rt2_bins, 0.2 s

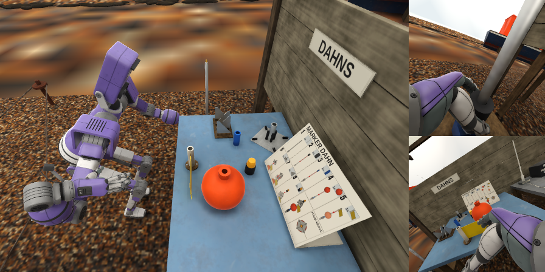R 262 -402 1045, 27 84 -47, 95 -31 0, 96, tips 15 -12 123, 21 106 124, 4 106 125, -13 107 122. L 613 454 509, 78 -18 -60, -22 -97 0, 74, tips 15 -2 124, 23 -90 126, 7 -91 126, -11 -42 60. Base. Camera 603 -833 1658, -1 71 -71, 100 -1 -2

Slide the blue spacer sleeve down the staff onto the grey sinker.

0 128 128 128 128 128 128 0 128 128 128 128 128 128 128 128 128 128 128 128 128 128 128 128 128 128 33 128 129 128 128 127 128 128 128 128 128 129 130 128 128 128
